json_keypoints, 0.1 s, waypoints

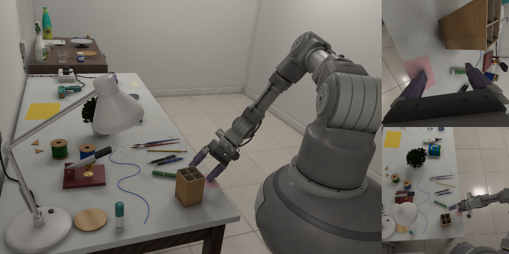R 405 -235 796, 46 47 -76, 53 54 65, 94. Camera 104 690 1438, 33 -84 -43, -91 -40 9
{"arm": {"points": [350.4, -291.4, 887.3, 375.4, -266.1, 759.4, 435.5, -204.8, 833.6]}}

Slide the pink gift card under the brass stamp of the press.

{"arm": {"points": [343.0, -298.8, 884.7, 367.9, -273.3, 756.7, 427.6, -211.2, 831.4]}}
